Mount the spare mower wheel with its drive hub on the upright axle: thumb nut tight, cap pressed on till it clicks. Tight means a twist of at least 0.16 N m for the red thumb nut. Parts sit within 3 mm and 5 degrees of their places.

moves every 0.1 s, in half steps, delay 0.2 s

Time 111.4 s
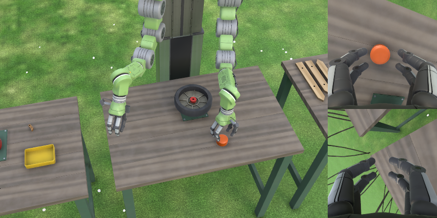C550 R441850506487588455523547585028t518478647i518522647m482521647r482478647e469826603 L569880524499598482412491453062t518539646i518461646m482460646r482539647e573835611

L502508502516500500500
L502512500522500499500
L504516500524498499500
L502522500518500500500
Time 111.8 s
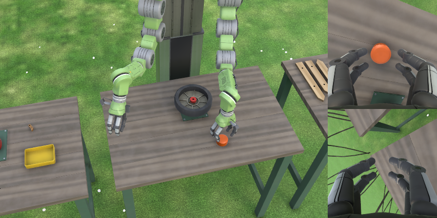C550 R441850507487588455523547585028t518478647i518522647m482521647r482478647e469826603 L569881524500600491412495453062t518539646i518461646m482460646r482539647e573831606

L504530502508500499500
L504536504
L501536506
L500522504
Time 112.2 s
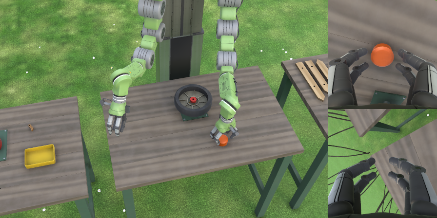C550 R441850506487588455523547585028t518478647i518522647m482521647r482478647e469826603 L569888524500600500412500452062t518539646i518461646m482460646r482539647e573828602

L500508502
hold
Lt501497500i500503500m500503500r500497500
Lt501495500i500505500m500505500r500495500
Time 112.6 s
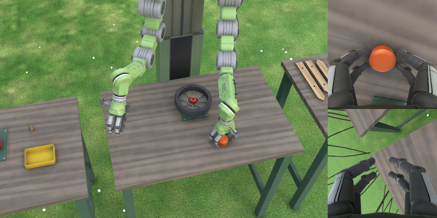C550 R441850507487588455523547585028t518478647i518522647m482521647r482478647e469826603 L569891524500600500412500452062t518539646i518461646m482460646r482539647e573829602

Lt500495500r500495500
Lt500495500i500505500m500505500r500495500
Lt500495500i500505500m500505500r500495500
Lt500495500i500505500r500495500
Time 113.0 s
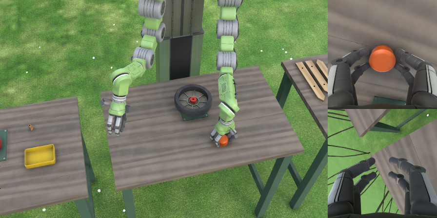C550 R441850507487588455523547585028t518478647i518522647m482521647r482478647e469826603 L569891524500600500412500452052t518534647i518465646m482465646r482534647e573829602

Lt500495500i500505500m500504500r500495500
Lt500495500i500505500m500504500r500495500
Lt499500500i500501500m500499500r500499500
Lt500492498i500513497m500513498r500487497
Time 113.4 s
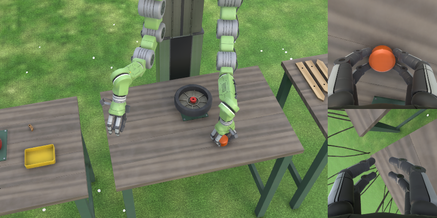C550 R441850507487588455523547585028t518478647i518522647m482521647r482478647e469826603 L569891524500600500412500452042t519528647i518470647m482469646r482530647e573829602

Lt500482494i500526491m500526492r500474491
Lt500475491i500534486m500535487r500465486
Lt500477491
Lr500466486
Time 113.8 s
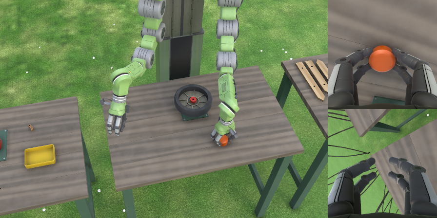C550 R441850507487588455523547585028t518478647i518522647m482521647r482478647e469826603 L569891524500600500412500452037t519526646i518473646m482471646r482528646e573829602

Lm500534487
hold
Lt499479492
L502494504
L497476510
L492450517
